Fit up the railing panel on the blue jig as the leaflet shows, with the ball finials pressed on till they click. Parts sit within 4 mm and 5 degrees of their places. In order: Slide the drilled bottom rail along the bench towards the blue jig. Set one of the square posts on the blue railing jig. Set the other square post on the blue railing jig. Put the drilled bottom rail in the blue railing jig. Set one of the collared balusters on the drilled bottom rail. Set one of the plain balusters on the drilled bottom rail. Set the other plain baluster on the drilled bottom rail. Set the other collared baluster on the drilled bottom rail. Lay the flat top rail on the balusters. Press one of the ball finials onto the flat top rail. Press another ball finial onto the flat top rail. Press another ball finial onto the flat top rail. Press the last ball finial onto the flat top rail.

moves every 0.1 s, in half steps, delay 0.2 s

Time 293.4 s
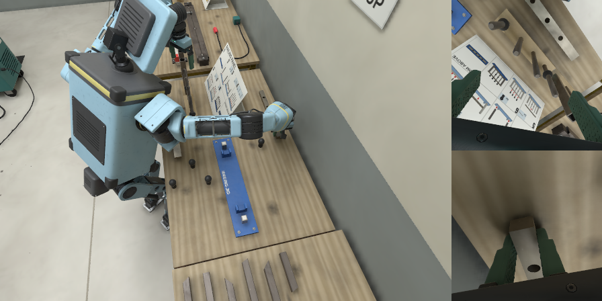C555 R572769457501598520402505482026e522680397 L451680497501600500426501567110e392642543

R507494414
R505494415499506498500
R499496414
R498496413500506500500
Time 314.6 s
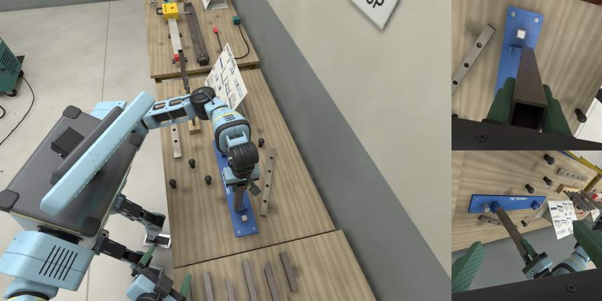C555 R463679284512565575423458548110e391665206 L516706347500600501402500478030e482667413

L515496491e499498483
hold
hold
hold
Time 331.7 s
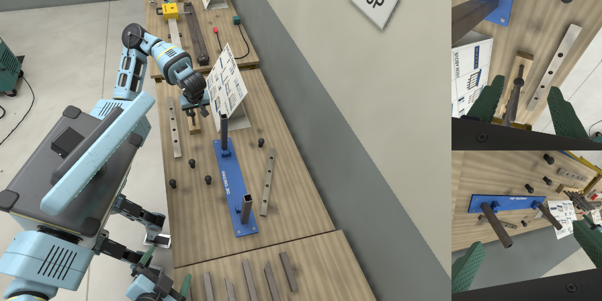C555 R463679284512565575423458548110e391665206 L468700438493596528405502470055e416641476

L494508515489490496500
L493512513489490496500
L493514511490492497500
L493514508488494497500e483540521
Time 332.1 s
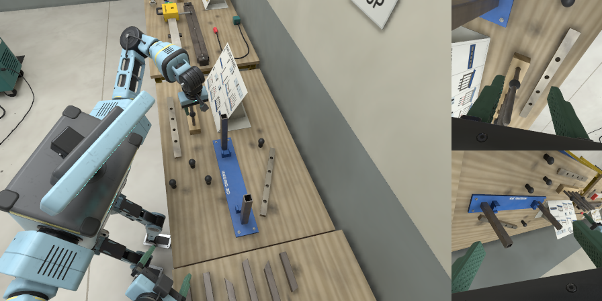C555 R463679284512565575423458548110e391665206 L466702442494598520407502463055e411648481

L495516504488494497500e486548524
L496518501488496497500e492550522
L498520497486498498500e495550519
L501520492486498498500e501550517
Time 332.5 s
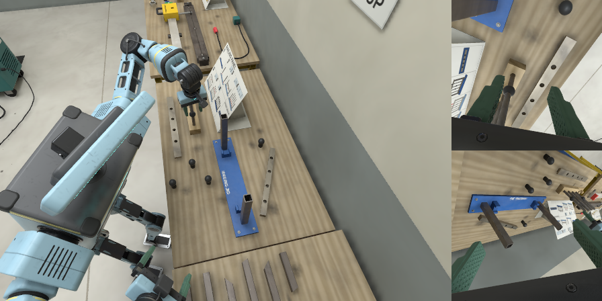C555 R463679284512565575423458548110e391665206 L465706443496599510409501459055e408658486

L503520488486500498500e504550515
L504520482486502498500e510552513
L506518478488504497500e516548508
L509516473490504497500e522548508
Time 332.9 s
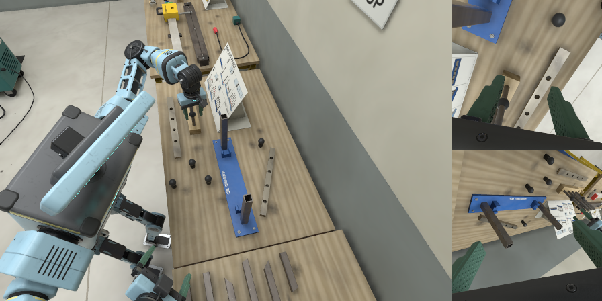C555 R463679284512565575423458548110e391665206 L465711439498600498409497459055e408669489

L510514470490506497500e528546504
L511512469490510497500e530538500
L511510466493510498500e534532499
L512506463495510496500e539530498
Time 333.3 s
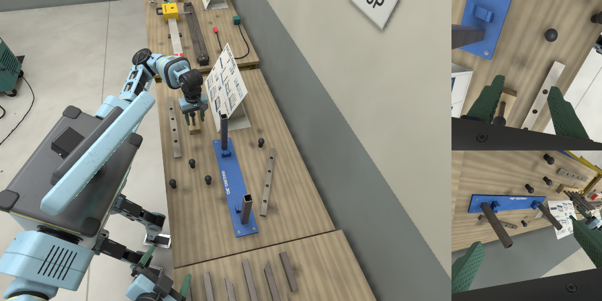C555 R463679284512565575423458548110e391665206 L467714434499600491407496464055e414679490

L512504463495512496500e539522492
L513502465498512497500
L513498465499512496500
L511494466501512494500e541508488
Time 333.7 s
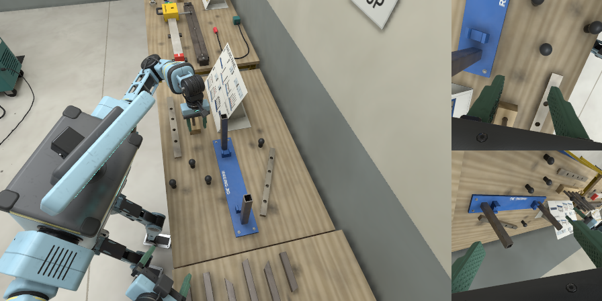C555 R463679284512565575423458548110e391665206 L470715425501599488404498473055e423684489

Re501504502 L510494467504512495500e540500489
L510494470504512495500e539494488
Re500504500 L511488469505514494500e539486485
L509486473507512492500e535484483
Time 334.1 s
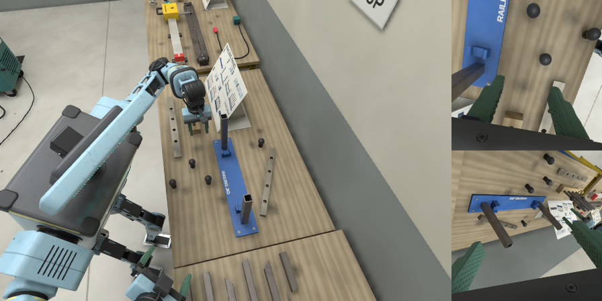C555 R463679284512565575423458548110e391665206 L472714419503599489402501480055e431685486

Re500500500 L506490478508508494500e529484485
L505490481506508495500e523482484
L508490484506508495500e520480487
L507490487508506494500e519480488
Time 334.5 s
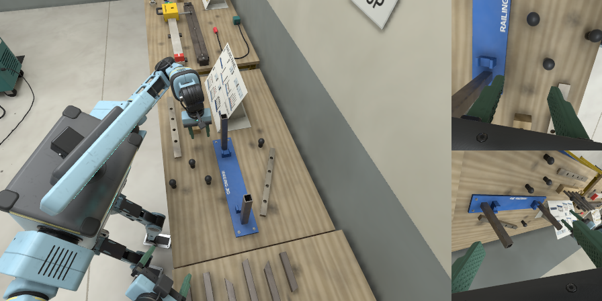C555 R463679284512565575423458548110e391665206 L474711413508600494401507489055e438681482

L504490489508504494500e515482491
L503492490506504495500e513482490
L504492492506504495500e511482491
L504494495505504496500e510486490
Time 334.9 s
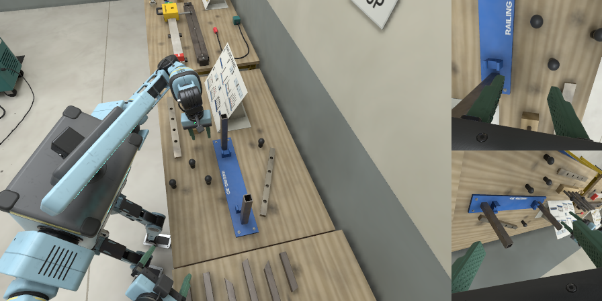C555 R463679284512565575423458548110e391665206 L475709411511599499401511493055e442677480

L502494496503502498500e506492495
L500496497503502498500e503492498
L502498499503502498500
L502498499
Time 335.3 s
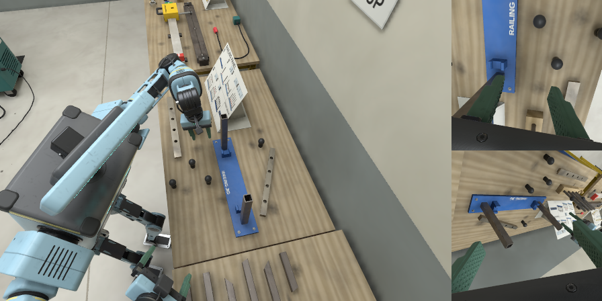C555 R463679284512565575423458548110e391665206 L476708410514599502401514495055e444674479

hold
hold
L503502500
L518512494501500502500
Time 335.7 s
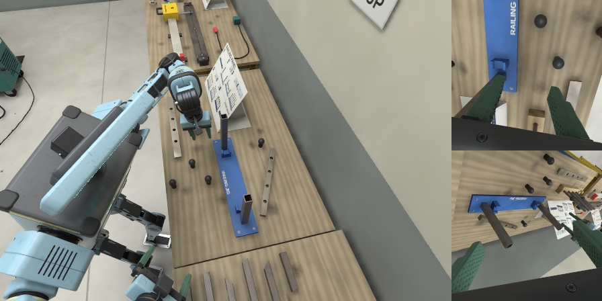C555 R463679284512565575423458548110e391665206 L476708410514599503401514496055e444674478

L539524488503502500500
L561538483506504501500
L578548483508506501500
L587556481510506503500e553500457
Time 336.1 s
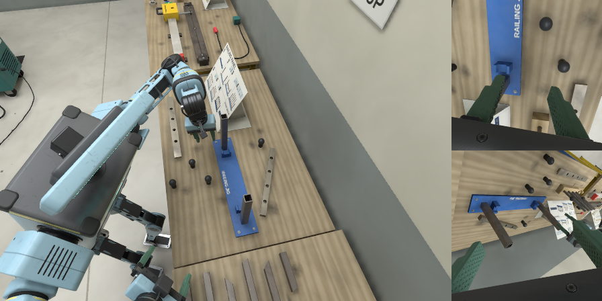C555 R463679284512565575423458548110e391665206 L484713408514599505401514497055e449674475

L591558483511508501500
L590558486514508502500
L589560487515510503500
L591562490515512503500
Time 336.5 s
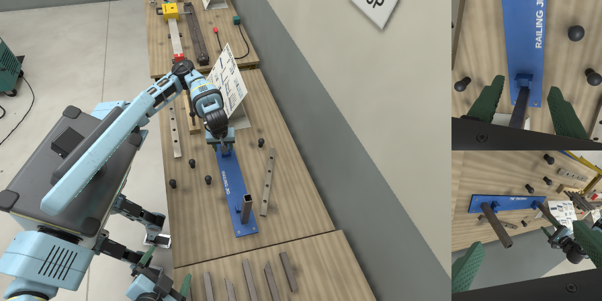C555 R463679284512565575423458548110e391665206 L506727404511598514401510505055e461675465

L591560490517512502500e551512432
L589560491518512504500e549510426
L591558490518512504500
L593560489517510502500
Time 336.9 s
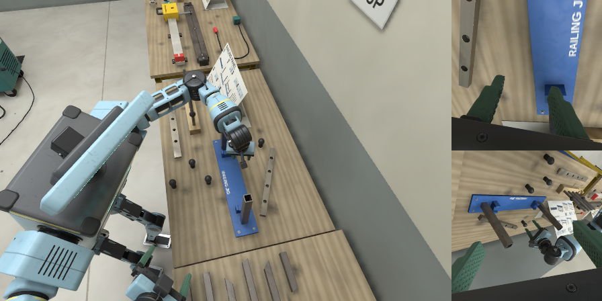C555 R463679284512565575423458548110e391665206 L525740402508596526401505515055e472678450

L590556486516510501500
L588554483511508501500
L581550480507506499500
L563540484
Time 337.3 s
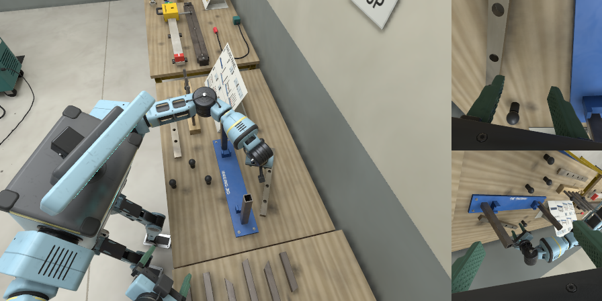C555 R463679284512565575423458548110e391665206 L544753399508593535402500521055e481685430

L541528488
L521514494
hold
hold
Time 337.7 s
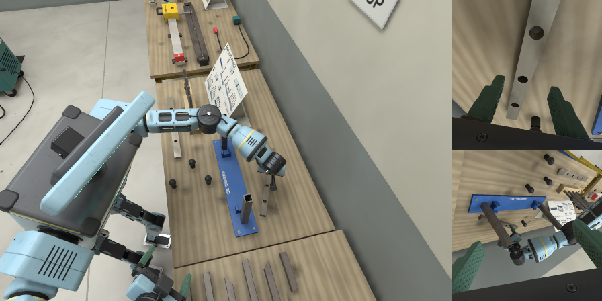C555 R463679284512565575423458548110e391665206 L552758397509593536402501522055e484691417

hold
L502514499
L502528499500502500500
L500540497
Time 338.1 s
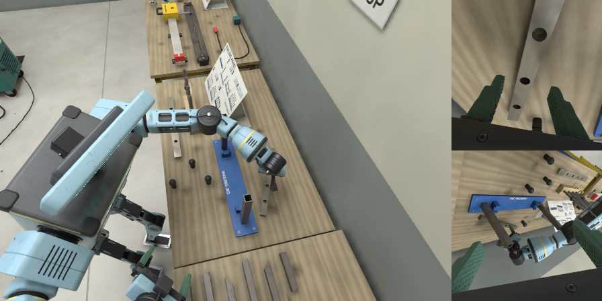C555 R463679284512565575423458548110e391665206 L552760397509593536402501522055e484691417

L502544499
L499540498
L500528500
L500516500
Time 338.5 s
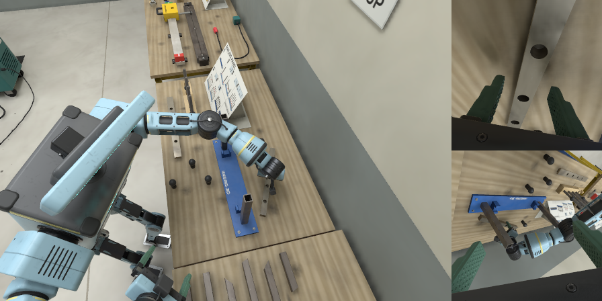C555 R463679284512565575423458548110e391665206 L552768397509593536403501523055e483696415

hold
hold
hold
L500500500500500500460
L500500500500500500460
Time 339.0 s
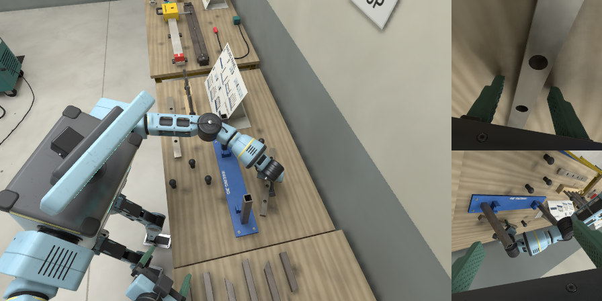C555 R463679284512565575423458548110e391665206 L552770397509593536403501523055e483698414

L500500500500500500460
L500500500500500500469
hold
hold
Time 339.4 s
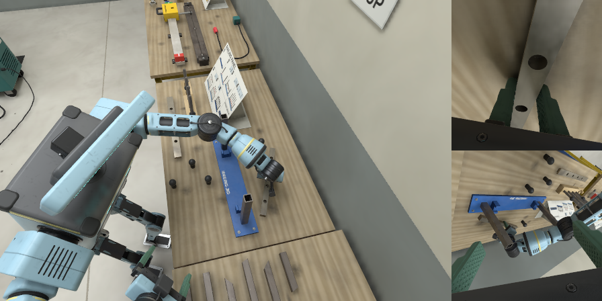C555 R463679284512565575423458548110e391665206 L552770397509593536403501523026e483698414

L500490500
L496474498500498500500
L484452492496492501500
L468432485489482499500
L454422483486474498500
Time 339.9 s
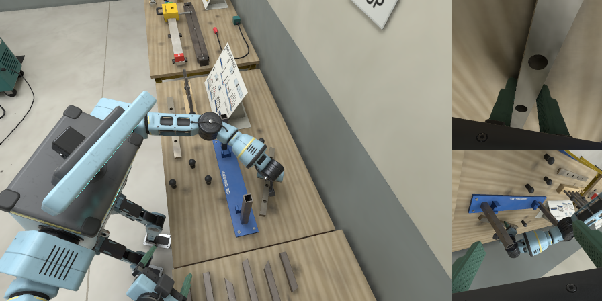C555 R463679284512565575423458548110e391665206 L550765396507594534402501518026e483695417

L453432488484470499500
L452444494483468501500
L443452501483468501500
L433448509484470499500
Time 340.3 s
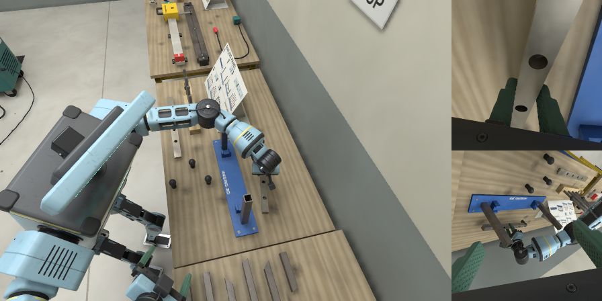C555 R463679284512565575423458548110e391665206 L541755394501597525400502497026e482689428

L423444514487476500500e472474578
L427448514490486500500e470476569
L445460507496494501500e477482546
L467472503e489488521
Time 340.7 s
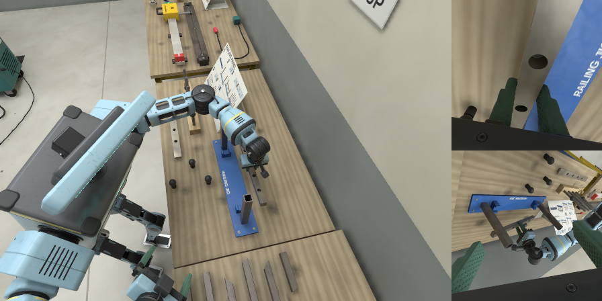C555 R463679284512565575423458548110e391665206 L524745397497599516402501478026e476684445

L486482498e495492509
Le498496501
hold
hold
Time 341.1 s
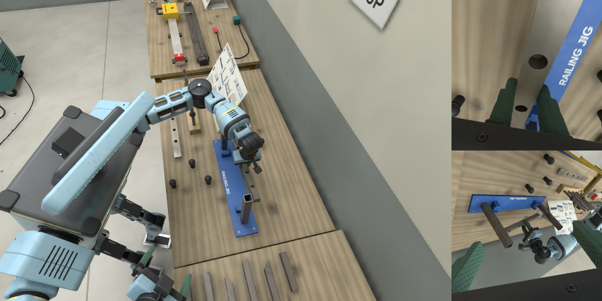C555 R463679284512565575423458548110e391665206 L521743397497599516402500478026e474683448

hold
L499490498499500498500
L496488498
L484488495497500500500
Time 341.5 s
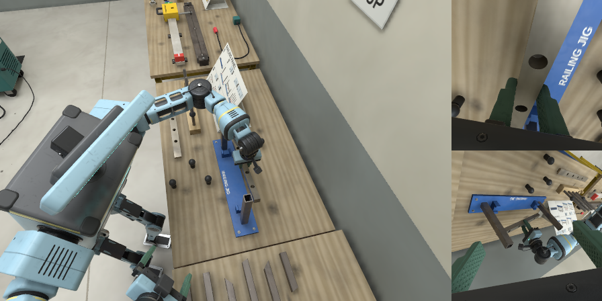C555 R463679284512565575423458548110e391665206 L521744397497599516402501478026e474683448

L465488491496500498500
L451490490
L447496488501500502500
L459510489510502503500e504496495
